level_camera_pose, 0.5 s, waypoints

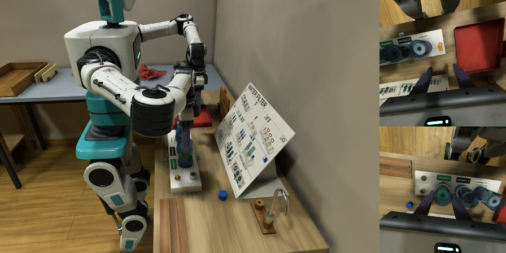R -15 524 732, 0 100 0, -8 0 100, 55. L 33 500 973, 1 100 0, -8 0 100, 66. Base. Camera 648, 0 52 85, 100 0 0
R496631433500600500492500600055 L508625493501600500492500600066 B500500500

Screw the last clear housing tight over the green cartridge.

R496631433500600500580500560047
